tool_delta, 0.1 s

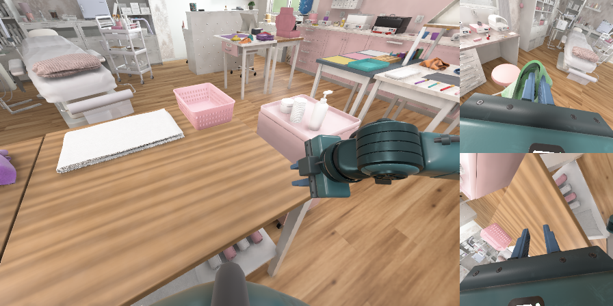R 159 317 296, -20 81 55, 0 56 -83, 28. L -834 56 266, -81 30 51, 53 -2 85, 8. Base. Head 0 40. Camera 1248, 0 64 77, 100 0 0

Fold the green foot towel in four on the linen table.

R500500500 L517510472496502502497 B500500500
